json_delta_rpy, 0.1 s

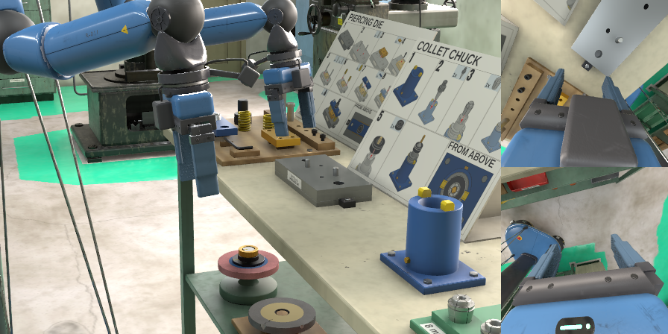R 574 -283 140, 13 -1 -99, 64 -76 9, 94. L 515 286 78, 19 -4 -98, -36 -93 -3, 74. Base. Camera 1061 -1270 489, -37 88 -29, 92 38 0

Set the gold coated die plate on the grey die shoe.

{"left": {"position": {"x": -12.9, "y": 18.5, "z": -2.4}, "rotation": {"roll": 0.6, "pitch": 1.7, "yaw": -4.2}}}
